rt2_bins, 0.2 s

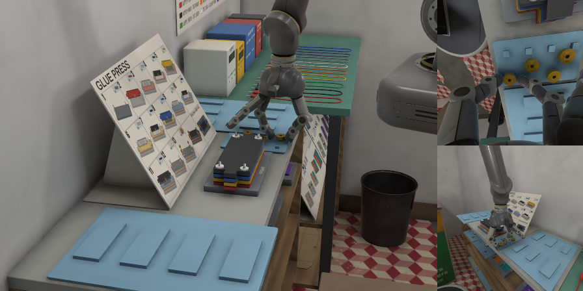R 472 -94 29, 1 -1 -100, 99 13 1, 27, tips 0 -25 176, 30 125 157, 0 25 178, -30 125 157. Base. Camera -162 1225 616, 49 -78 -39, -85 -52 -1

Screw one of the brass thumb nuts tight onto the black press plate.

0 128 128 128 128 128 128 240 128 129 128 128 128 128 128 127 128 128 128 128 128 128 128
